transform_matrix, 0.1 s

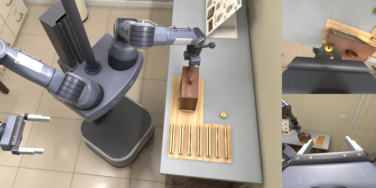R 230 -434 1313, 78 59 -21, 62 -77 16, 110. L 388 301 967, 0 0 -100, 67 -74 0, 24. Base. Camera 731 -474 2169, -33 36 -87, 80 60 -6
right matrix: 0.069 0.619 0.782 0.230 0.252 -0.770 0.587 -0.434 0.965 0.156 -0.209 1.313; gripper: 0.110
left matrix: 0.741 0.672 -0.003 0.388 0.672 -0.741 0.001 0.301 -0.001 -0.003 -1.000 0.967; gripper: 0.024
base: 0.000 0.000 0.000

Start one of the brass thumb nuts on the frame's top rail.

right matrix: 0.069 0.619 0.783 0.230 0.253 -0.770 0.586 -0.434 0.965 0.158 -0.209 1.313
left matrix: 0.741 0.672 -0.003 0.388 0.672 -0.741 0.001 0.301 -0.001 -0.003 -1.000 0.966; gripper: 0.000
